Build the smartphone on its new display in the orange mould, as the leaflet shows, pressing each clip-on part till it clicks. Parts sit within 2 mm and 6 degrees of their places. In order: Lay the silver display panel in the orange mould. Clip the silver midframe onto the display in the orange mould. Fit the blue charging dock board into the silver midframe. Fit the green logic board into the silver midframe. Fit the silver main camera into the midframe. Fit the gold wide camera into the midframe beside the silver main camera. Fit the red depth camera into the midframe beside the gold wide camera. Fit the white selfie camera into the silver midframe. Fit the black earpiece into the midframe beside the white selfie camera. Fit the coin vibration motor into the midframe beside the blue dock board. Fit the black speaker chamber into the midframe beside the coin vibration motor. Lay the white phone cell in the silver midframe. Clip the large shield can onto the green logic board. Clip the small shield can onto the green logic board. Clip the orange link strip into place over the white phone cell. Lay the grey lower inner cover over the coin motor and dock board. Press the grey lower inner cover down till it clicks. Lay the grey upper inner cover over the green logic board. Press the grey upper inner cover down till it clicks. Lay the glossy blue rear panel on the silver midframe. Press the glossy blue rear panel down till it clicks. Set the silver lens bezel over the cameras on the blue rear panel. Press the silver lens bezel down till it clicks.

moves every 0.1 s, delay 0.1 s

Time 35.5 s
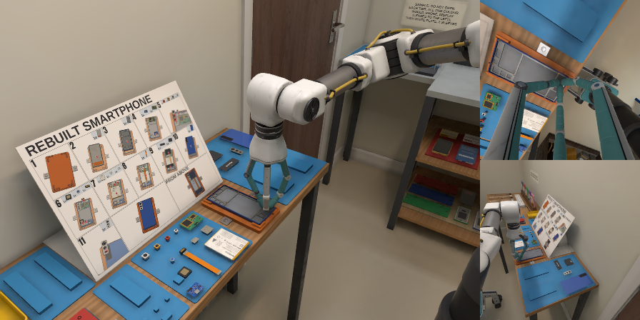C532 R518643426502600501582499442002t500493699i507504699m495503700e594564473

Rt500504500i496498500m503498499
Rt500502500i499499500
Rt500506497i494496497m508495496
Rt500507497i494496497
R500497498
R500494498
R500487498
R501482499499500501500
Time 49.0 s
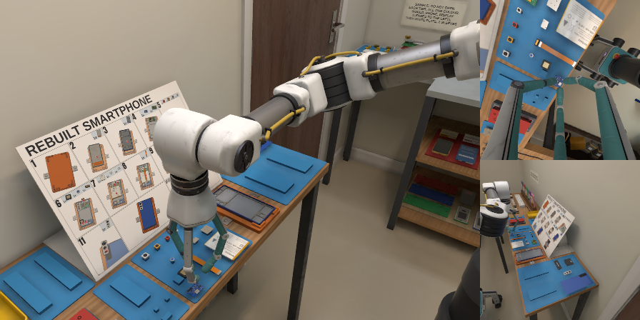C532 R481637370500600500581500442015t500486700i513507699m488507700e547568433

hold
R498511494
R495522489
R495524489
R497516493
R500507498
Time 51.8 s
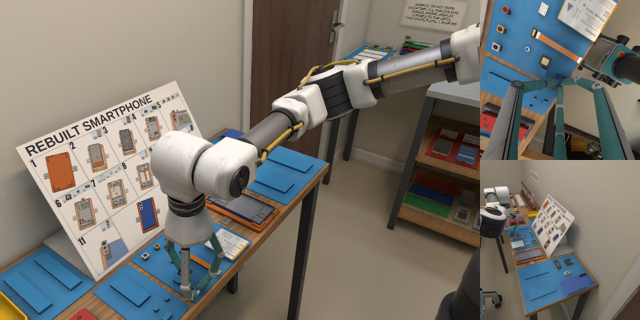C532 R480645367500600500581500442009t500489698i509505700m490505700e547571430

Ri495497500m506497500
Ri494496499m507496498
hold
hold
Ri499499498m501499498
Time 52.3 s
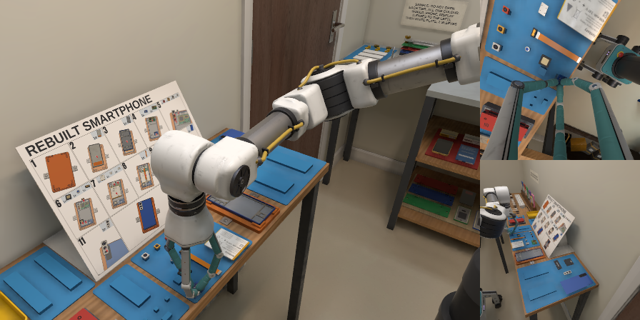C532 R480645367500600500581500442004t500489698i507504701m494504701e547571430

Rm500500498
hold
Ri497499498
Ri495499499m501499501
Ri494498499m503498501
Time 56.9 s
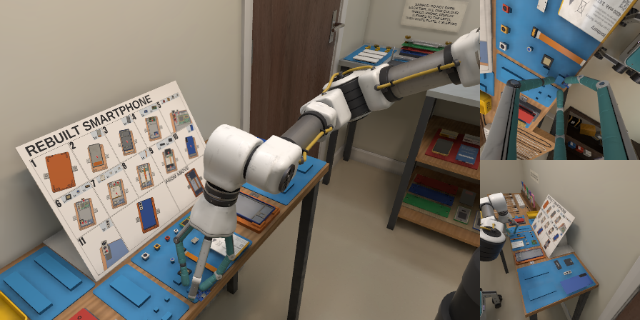C532 R480646367475595484580511441025t500481699i515509699m483510699e562579444

hold
R502500501i503501501
R503500503
R504500505
R505500505i504502501
R505500505
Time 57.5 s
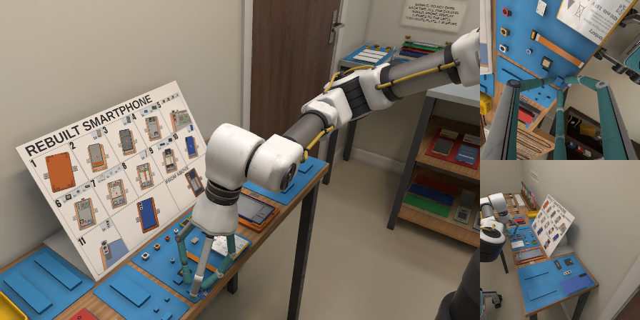C532 R481646368475595484580511441025t500481699i515509699m483510699e563579445

R505500505
R504500505
R504500505i504502501
R503500505
R501500505
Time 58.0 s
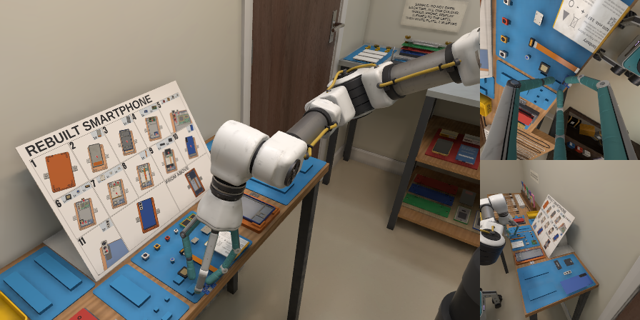C532 R482646371475595484580511441025t500481699i516509699m483510699e566579447

R498500504i504502502
R496500503
R495500502
R495500502
R496498501
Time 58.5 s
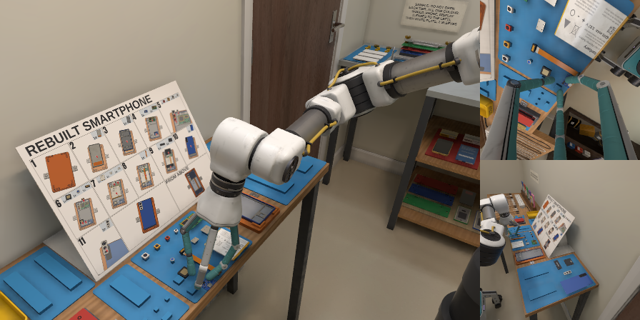C532 R482646374475595484580511441026t500481699i516510699m483510699e566578448

R498495500500500499500
R500489499502500498500
R502485499504500495500
R505484499508500492500i498499499
R506488500511500489500i497498499
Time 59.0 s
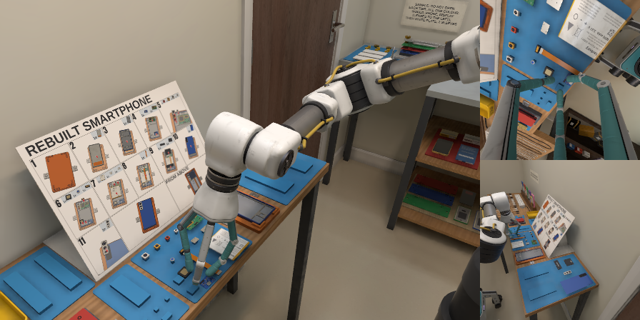C532 R481643374477596486580510442028t500481699i520511701m483510699e564576448

R507490500512500487500
R508492499512500487500
R506494499509500491500
hold
hold
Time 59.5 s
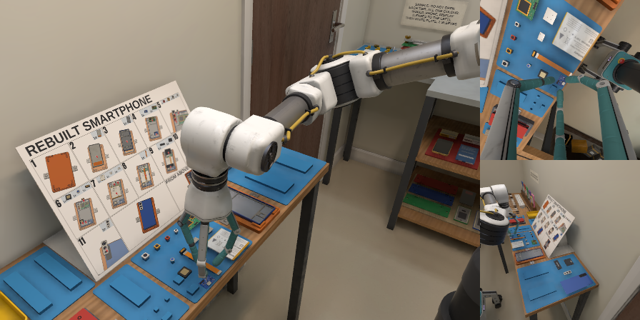C532 R485639376494600502582506443026t500481699i517510700m483510699e553569441

hold
hold
R500504496t500503500i496498499m502499500
R500509493t500505500i495497499m504498500
R499513491500501499500t500505500i495497500
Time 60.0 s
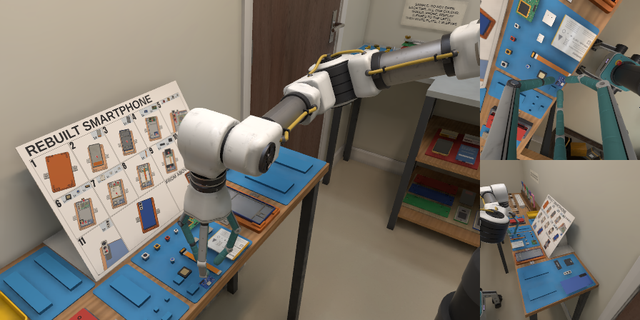C532 R486639376495600504582506443025t500481699i516509700m484510699e552569440

R499513491t500504500i497498500m504498500
R500511494t500503499i496498499m504497499
R500509497t500512496i486492494m514492495
R500507498t500502499i497499499m502499499
R500506499t500506498i492495497m508495497
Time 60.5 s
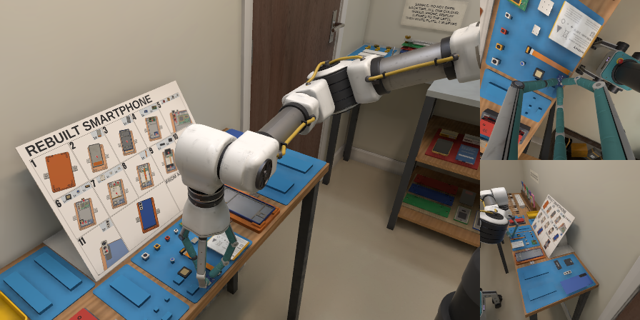C532 R485644373496600504581505442010t500488699i510505699m490506699e552572437

R500504499t500495503i506503503m495503503
Rt500495502
Rm495503502
Rm495503502
hold
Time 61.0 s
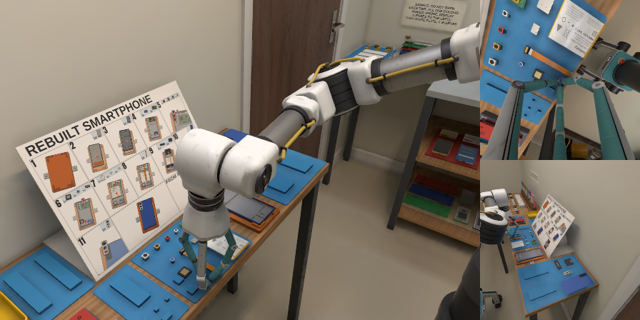C532 R485646373496600503581505442009t500488699i510505700m492504698e552572437

Rm496503502
Rm496503502
Rm495503502
R500500500
R500500501
R499500502m495503502
R499500503m495503502
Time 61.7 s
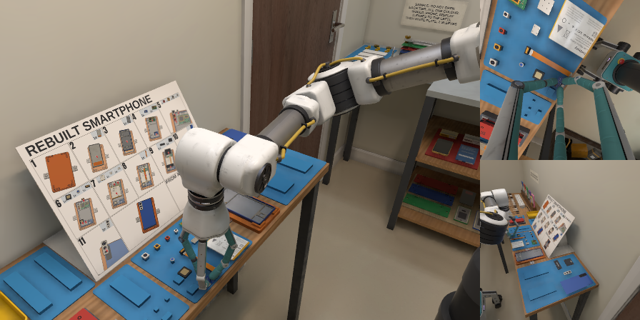C532 R485646374496600503582505442012t500487699i511506700m490506699e552572437

R499498502m495502502
R499496500500501500500
R500495497m497500501
R500496494500502500500m500499500
R500497494m503498499
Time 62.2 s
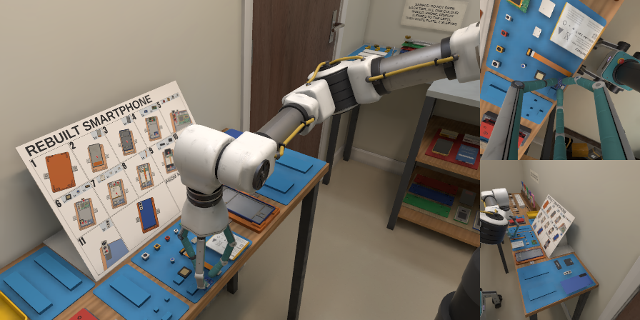C532 R485645374496600503581505442015t500487699i511506700m485508701e552572437

Rm504498499
Rm503499499
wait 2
R500500497500499501500t500498500i502501500m499501500
R500500495500498501500
R501500495t500499500i501501500
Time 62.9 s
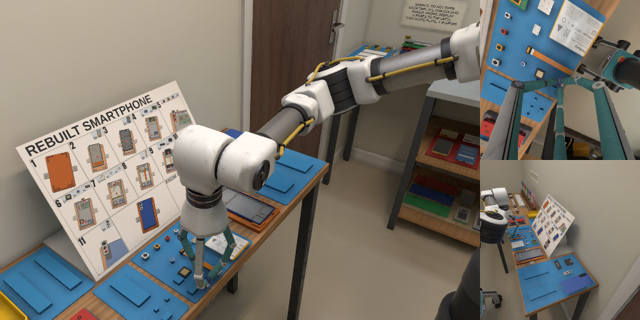C532 R484645373496600503580505441013t500487699i511506700m489507700e551572437

hold
hold
hold
R500501498
R500502498
R500504498
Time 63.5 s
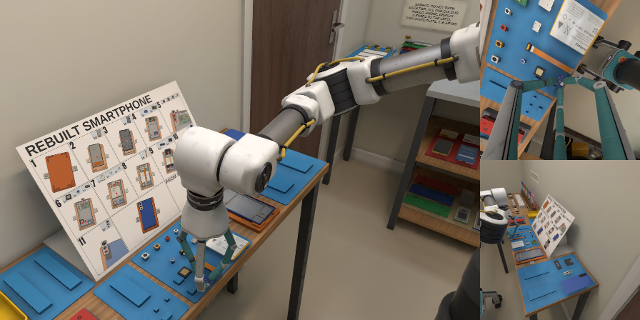C532 R485645372495600503581505442015t500486699i512507700m488507700e551572436

R501504499
hold
hold
hold
hold
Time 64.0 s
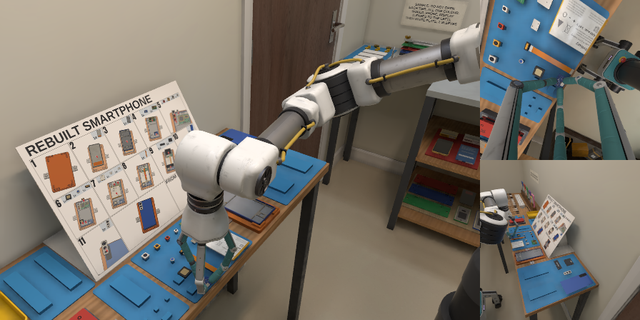C532 R485647372495600503581505442015t500486699i512507700m488507700e551573436

hold
Rt500505500i495498500m505497500
hold
Rt500505500i495497500
Rt500505500i496497500m505497500
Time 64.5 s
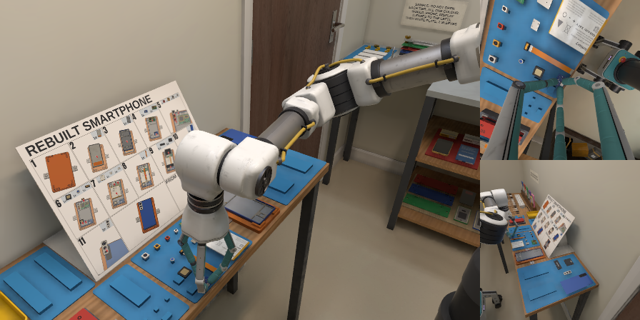C532 R485647372495600503581505442007t500490699i509505700m492505700e552573436

Rt500505500i495497500
Rt500505500i495498500m505497500
Rt500502499i495498498m505498498
Rt500503498i494497497m507497497
hold
hold
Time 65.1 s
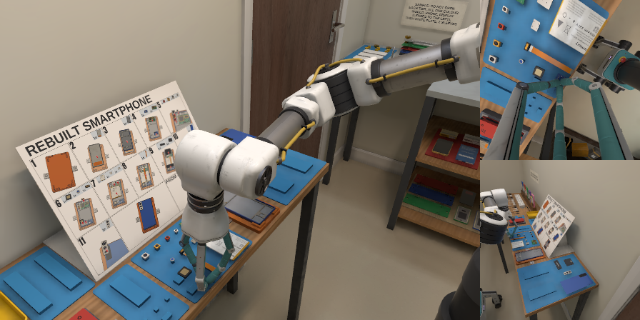C532 R485647372495600503581505442001t500495699i507503700m493503700e551573436

R500499499
R500497499
R499494500
R497492501
R497493501
R498495500
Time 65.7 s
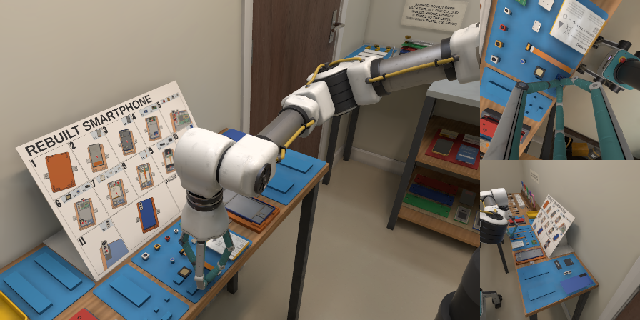C532 R484645372496600503581505442001t500495699i507502700m493503700e551572436

hold
hold
hold
R504490505
R510481514
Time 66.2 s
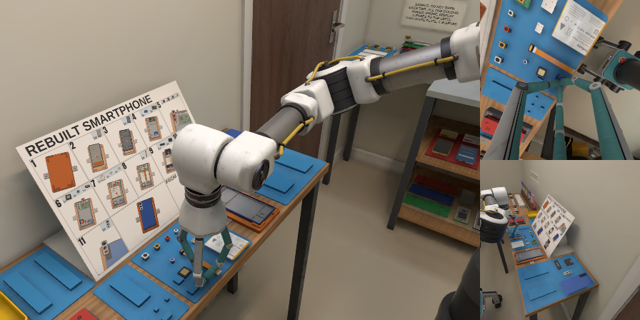C532 R484644373496600503581505442001t500495699i507502700m493503700e551571436

R520480528499500501500
R528486540498500501500
R534491547498500501500
R535493549498500501500
R535495549498500501500
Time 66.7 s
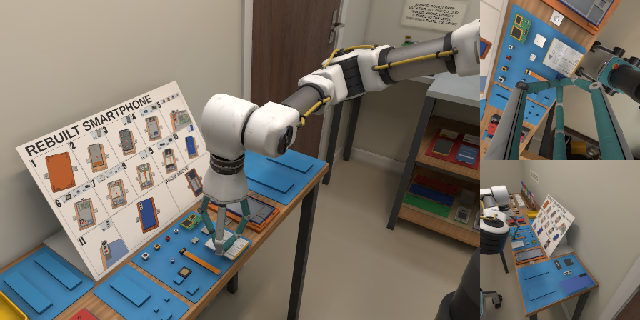C532 R494638388494600501581506442001t500495699i507502700m493503700e561569450

R534497549498499501500
R534499548498499501500
R534500548498500501500
R533501547498500501500
R532502544498500501500e554487526
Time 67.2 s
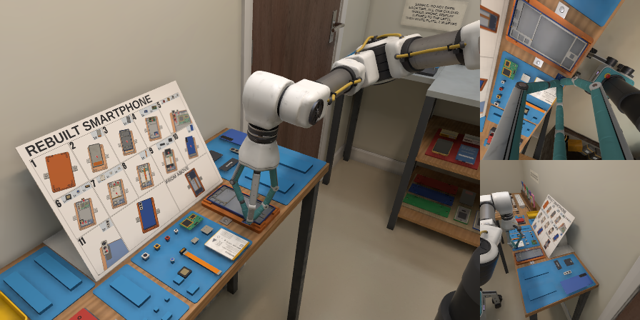C532 R507637408491600497581506442001t500495699i507502700m493503700e585566468

R526502537e546487520
R520502528499500501500
R511500515
R505500505
hold
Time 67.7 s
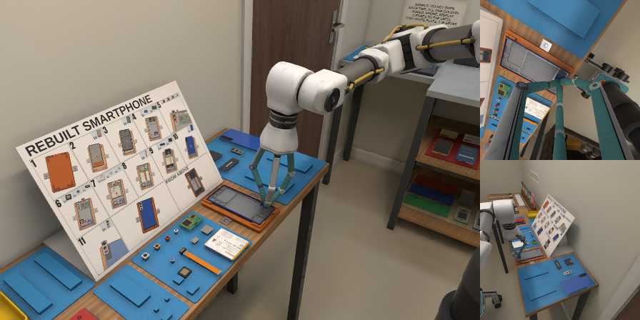C532 R518638425490599495581506442001t500495699i507502700m493503700e603562476

hold
R500499499
hold
R500502499
R501508499
R501511499
R501510499
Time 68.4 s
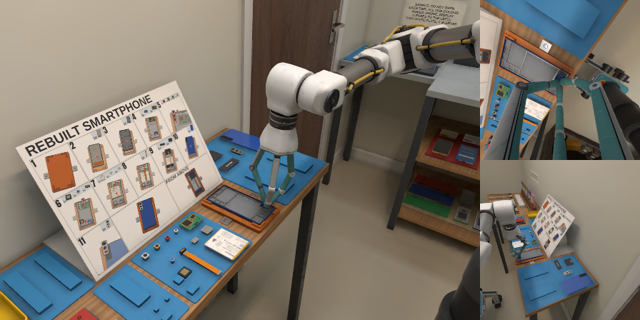C532 R518639425490599495581505442001t500495699i507502700m493503700e603562476

R501506499
R501504498
R500503499
R499501500
R498500501
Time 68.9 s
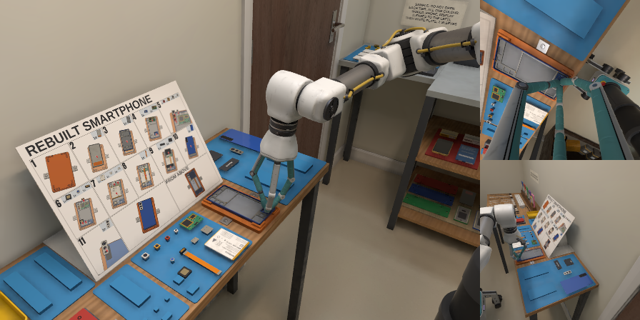C532 R519643425490599495581505442001t500495699i507502700m493503700e604564476

R499499502
R501499501502500500500
R501500499505500501500
R501500496508500502500
R501501494509500502500
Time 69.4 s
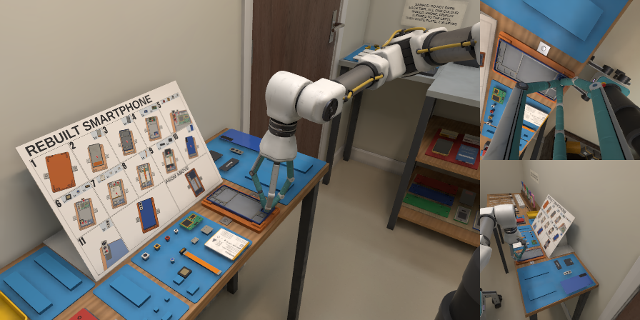C532 R518643426490599497581507442001t500495699i507503700m493503700e604564476

R501500495507500502500
R501500497504500501500
hold
hold
R500499498
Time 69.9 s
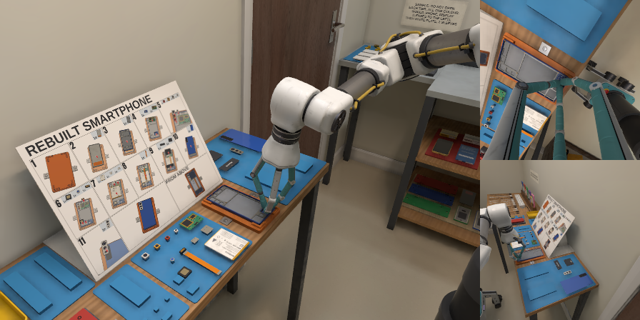C532 R518644425487599506581514443001t500495699i507503700m493503700e601566474

hold
Rm506497497
Rt500499500i496499498m503499498
Rt500494500i502503499m498502499
Rt500491501i506505500m494505500
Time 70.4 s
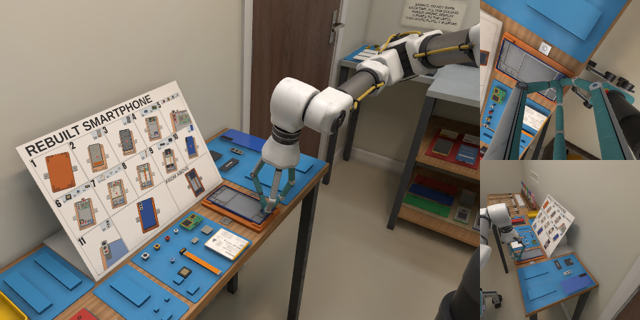C532 R518644425487599506581514443001t500494699i507503700m493503700e601566474

Rm494505500
hold
Rt500499500i503502500
hold
R501498499
R502492498500500499500i502502501
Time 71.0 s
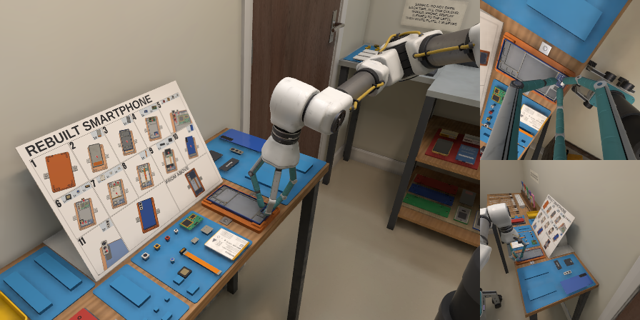C532 R518644425487599506581514443016t500485700i512506699m488507699e601566474

R503486496500500498500i502502501m499501501
R504482492498500496500
R505484489497500495500i499500500
R505489492498500495500i499499500
R503495495
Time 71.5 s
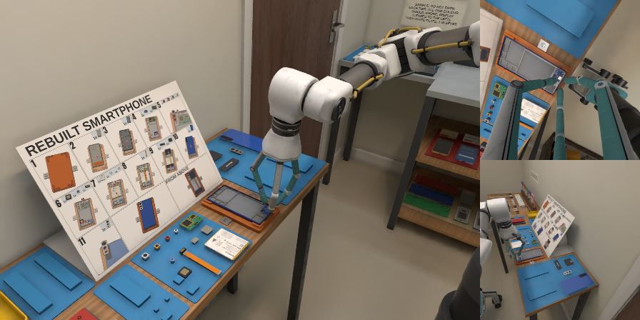C532 R520638422492600503582509443018t500485700i514508700m487508700e599564475

hold
hold
R487497498499514500500t500498500i502501500m499501500
R473496497499528500500t500492500i507504500m494503500
R462495496499539499500t500487500i511507500m489506500
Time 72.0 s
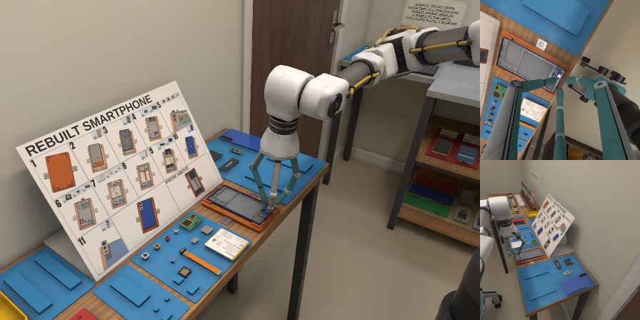C532 R519637422494600503576507436020t500484700i514508700m486508700e597563474

R458495495499543499500t500489500
R457495495498545499500i505503500
R458496495498546499500i502501500
R458498496498546499500
R457499496499545500500
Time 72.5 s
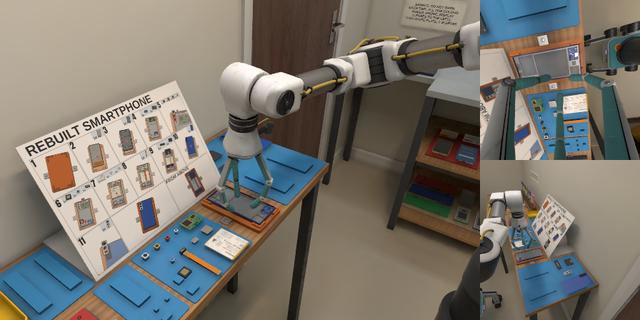C532 R500636420499600503519503402044t500471700i525514700m476514700e581568466

R457501496499545501500e470506477
R459503496499544501500e472505477
R463503497499540501500
R470503497499533501500
R481501498499521501500
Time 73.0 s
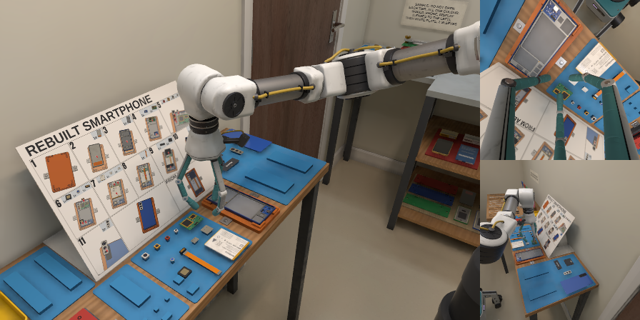C532 R482637419501600500454501411044t500471700i525515700m476514700e567571455

hold
hold
hold
hold
hold
R499506502
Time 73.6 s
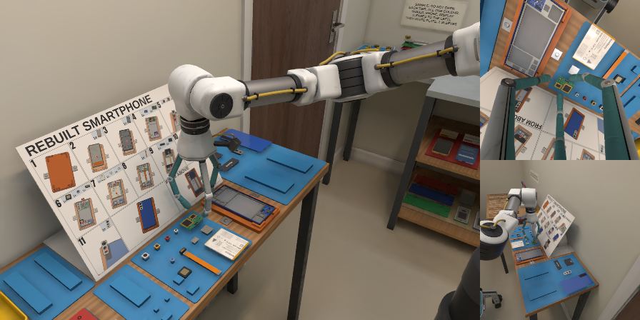C532 R478638419500600500443499418044t500471700i525515700m476514700e564571451

R497513505
R496517507
R496516506
R498512503
R499509501
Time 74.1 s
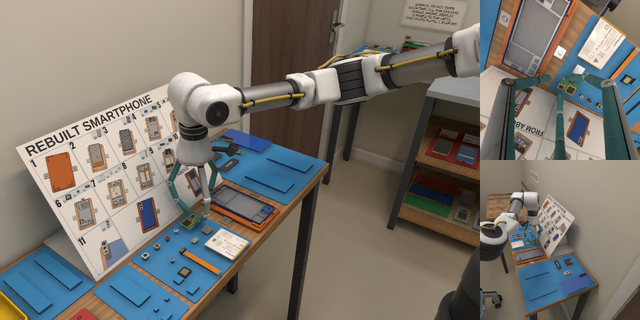C532 R477643421500600499443500418044t500471700i525515700m476514700e564573451

R500505499
hold
hold
hold
hold
hold
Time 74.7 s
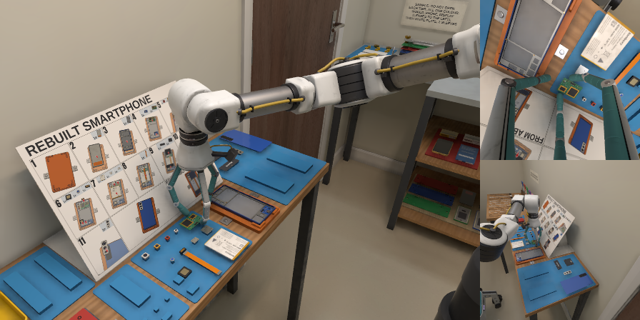C532 R477646422500600500443499418044t500471700i525515700m476514700e564574450

Rt500506500i495497500m505497500
hold
Rt500506500i495497500m505497500
Rt500502499i497498499m504498499
Rt500505498i492496497m509495497
Rt500505498i491495497m510495497
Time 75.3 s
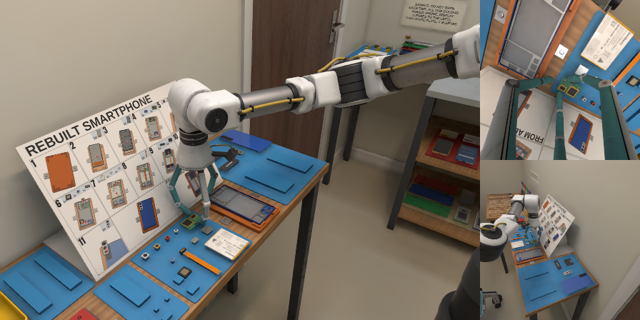C532 R477646422500600500443499418034t500478700i521512700m479511700e564574450

Rt500507498i489495497m511495496
Ri489496497m511496497
hold
Rt500494503i498502501m501504501
R500498499i497503501m501505501
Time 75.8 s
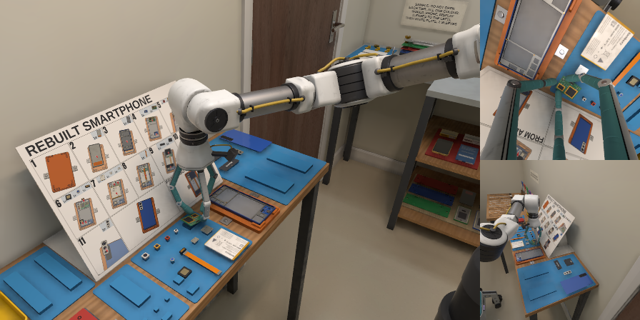C532 R477646422500600500443499418024t500486697i520508699m481507699e564574450

R500497499m501506501
R500491499501500500500i497503500
R502482500501500499500i496502500m502503500
R507477507504500497500
R516480517508500493500
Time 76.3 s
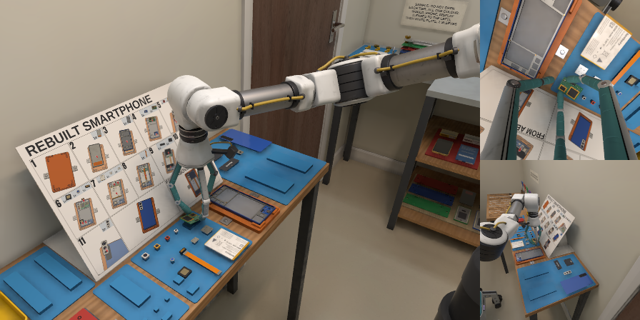C532 R477643422500600500443500418032t500480700i519512700m480513700e564573450

R523487525511500490500i496499499m504499499
R526491530513500488500e497485507
R528495531513500487500i496498499m504498499e496478510
R528499531514500487500m505497499e495471511
R525501528512500488500e494470510
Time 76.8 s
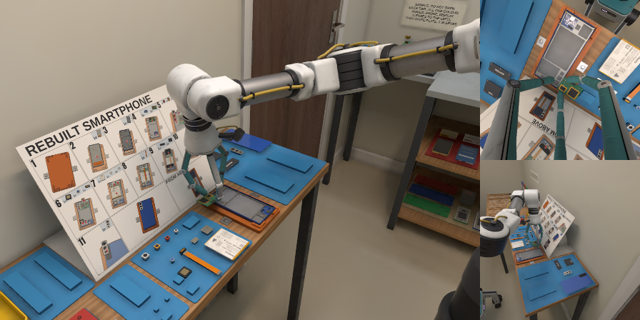C532 R486637432512598514444518419032t500480700i519512700m480513700e563566454

R521502523510500491500i495498498m505498498e494474507
R515501516507500494500m505498498e496481505
R508500508m506498498
hold
R501499499500500499500i494499499
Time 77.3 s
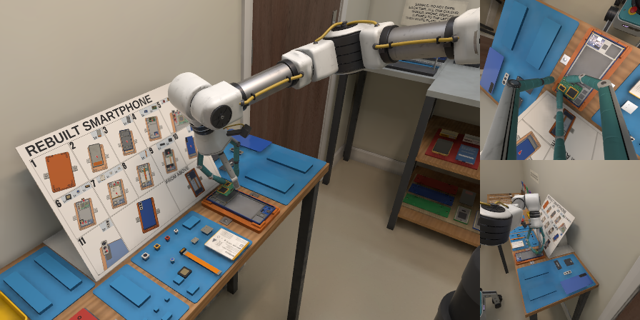C532 R496638445526592529448539424030t500480700i519510700m480511700e562556457

hold
Rm507499498
Ri493499498
R500502498
R500508498501500499500m508499498
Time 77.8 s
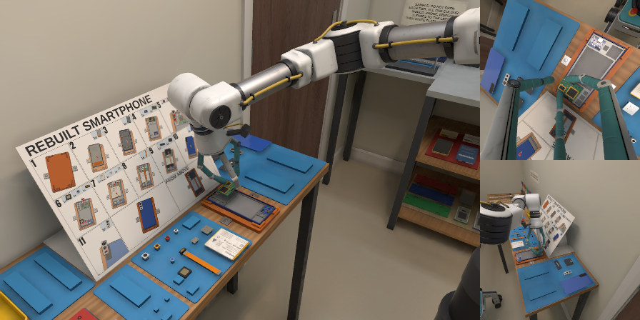C532 R496638445527592529449539424030t500480700i520511700m481510700e561556457

R500511499501500498500
R500509499i492499498
R499505499
R500504498m509498498
R500503498
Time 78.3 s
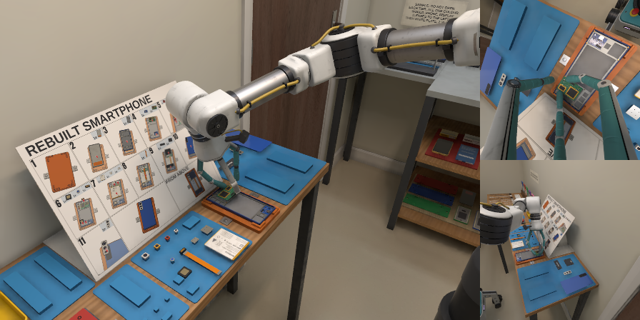C532 R496642445529591530449541424030t500480700i519511700m480511700e560558455

Ri491499498
R499500497
R499499497m510499498
R498499497i490498497
R498499499
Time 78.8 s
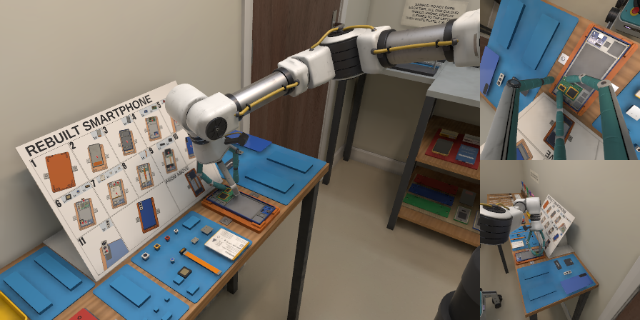C532 R496643445529591530449541424030t500480700i519511700m481510700e560558455

R499499499501499502500
R501499498502499504500
R503499498502500505500m511499498
Ri489499497
R501499498m511499497
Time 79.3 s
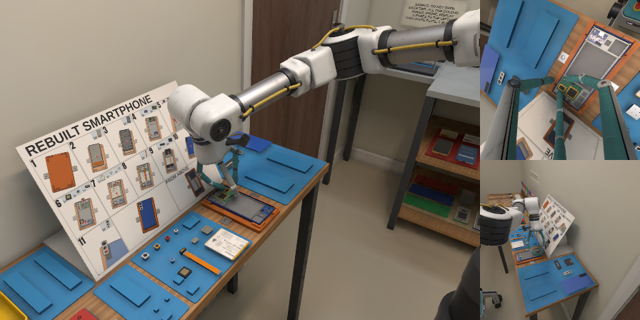C532 R495643445525591532448540424030t500480700i519510700m481510700e561559456

hold
Ri488499497m512498497
hold
Ri488500497m512499497
hold
R501498498i487500497m512499496
Rm513498496
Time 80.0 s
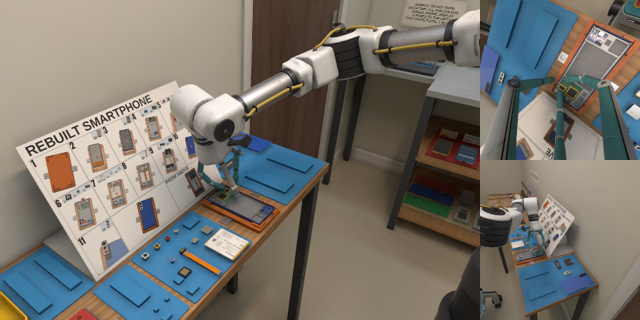C532 R495643444524592532448540425030t500480700i519510700m481511700e561559456

hold
hold
R500498499t500494499i491502497m509501496
R501498500t500493499i493504497m507503496
Rt500494500i494504497m506503497
R501498500i495504498m506503498
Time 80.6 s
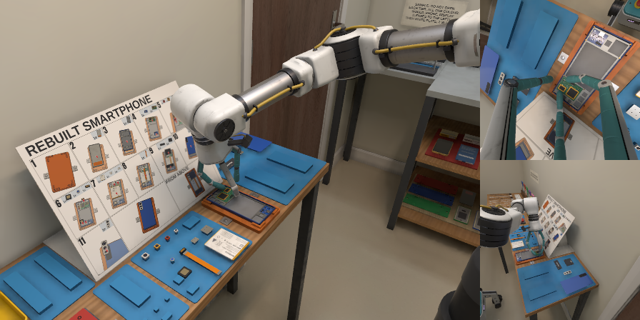C532 R496643445524592532448540425034t500475699i519511699m480511698e562559456

Ri496503499m505502499
Ri497503499m504502499
Rm503502500
R500498498i498503500m502502500
Ri499503500
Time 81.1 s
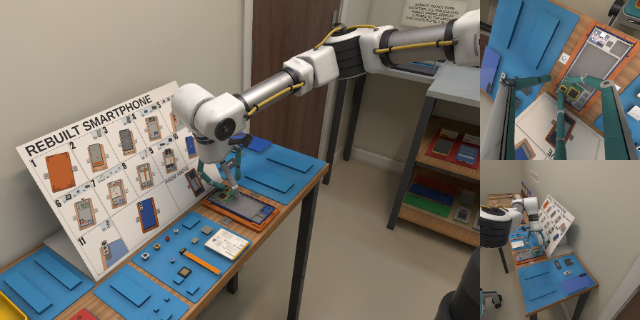C532 R496643445524592532448540425038t500472700i520513698m480513698e562559457

R500497498i500502501m501501501
R500491498497500503500m500501501
R501484498494500506500i501501501m499501501
R502484499489500509500i502499501
R502488499487500510500i503498500m497500500
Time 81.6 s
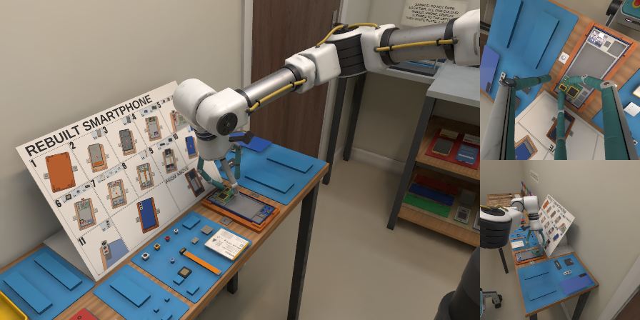C532 R496640444521593529447536424040t500472700i520516699m480515699e564558459

R501494499489500507500m497499500
R500497499
R499498498498500501500i501500500
hold
hold
